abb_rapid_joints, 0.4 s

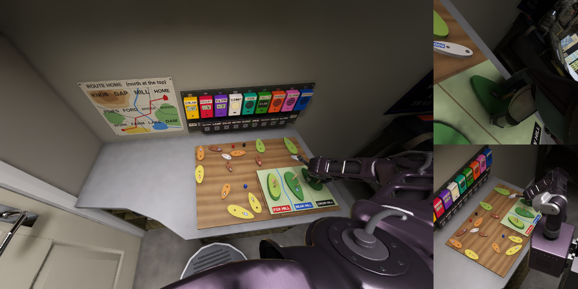R joints 55 82 -108 88 37 -54 132, 296 -563 42, -1 0 -100, 5 -100 0, 53, tips 12 5 104, 18 69 105, 3 71 106, -10 70 102, -23 66 91. Torso joints 787. Base. Head -17 50. Camera 124 -26 684, 62 -19 -77, -29 -96 0
MoveAbsJ [55.1,82.0,-108.2,88.4,37.1,-54.3,131.7], vmax, fine, tool0;
g_MoveTo 52.8;
Set_thumb [12.2,4.7,104.5];
Set_index [17.9,69.3,105.3];
Set_middle [3.3,70.8,105.9];
Set_ring [-10.2,70.4,102.4];
Set_little [-23.0,65.9,91.2];
Set_torso [786.6];
Set_base [0.0,0.0,0.0];
Set_head [-17.0,49.9];

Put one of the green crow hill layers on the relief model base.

MoveAbsJ [55.2,82.3,-108.1,88.9,37.1,-54.5,131.6], vmax, fine, tool0;
g_MoveTo 70.6;
Set_thumb [12.2,-2.2,104.4];
Set_index [17.9,80.7,105.3];
Set_middle [3.3,81.1,105.8];
Set_ring [-10.2,80.6,102.3];
Set_little [-23.1,81.2,89.3];
Set_base [-0.1,0.1,0.0];
